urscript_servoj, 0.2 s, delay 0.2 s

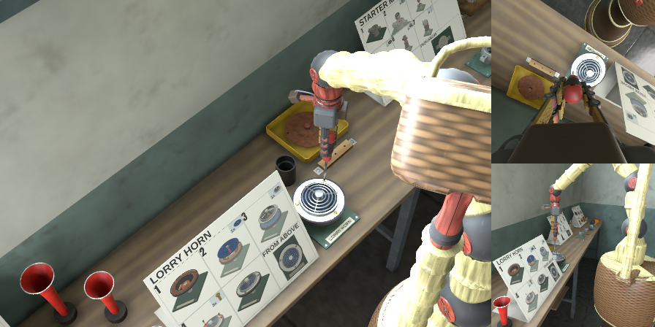R joints -7 8 25 97 0 50 133, 561 68 248, 0 -1 -100, -82 57 0, 30. Torso joints 260. Base. Camera -312 505 1552, 56 -14 -82, -34 -94 -7
servoj([-0.1290, 0.1380, 0.4327, 1.6905, -0.0056, 0.8813, 2.3130])
rq_move(197)
set_torso([0.260])
set_base([0.000, 0.000, 0.0000])

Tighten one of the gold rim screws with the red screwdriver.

servoj([-0.1273, 0.1271, 0.4349, 1.6950, -0.0020, 0.8769, 2.8408])
rq_move(254)
set_base([0.000, 0.000, -0.0002])
